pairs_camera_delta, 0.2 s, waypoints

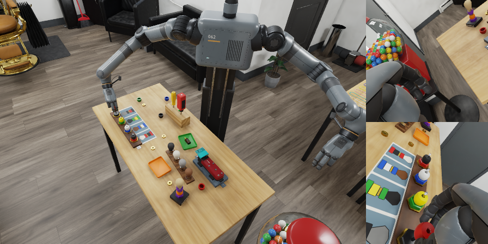R -449 -95 1509, -1 72 69, 31 66 -68, 23, tips 17 27 123, 25 66 124, 6 67 124, -14 43 57. L 588 164 968, -2 72 69, 77 -43 47, 58, tips 17 -10 124, 27 -84 125, 6 -85 125, -13 -40 66. Base. Camera 1064, 1 -72 -69

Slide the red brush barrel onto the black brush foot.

R: position x=+0 y=+4 z=+4 rotation rx=+0.0 ry=+0.0 rz=+0.0 grip=-14 thumb thumb_x=+1 thumb_y=+13 thumb_z=-3 index index_x=+0 index_y=-6 index_z=-1 middle middle_x=+0 middle_y=-9 middle_z=-3 ring ring_x=+0 ring_y=+0 ring_z=+0 | L: position x=+0 y=+0 z=+0 grip=+1 thumb thumb_x=+0 thumb_y=+0 thumb_z=+0 index index_x=+0 index_y=+0 index_z=+0 middle middle_x=+0 middle_y=-1 middle_z=+0 ring ring_x=+0 ring_y=+0 ring_z=-1 | base forward=+0 left=+0 turn_left=+0.0
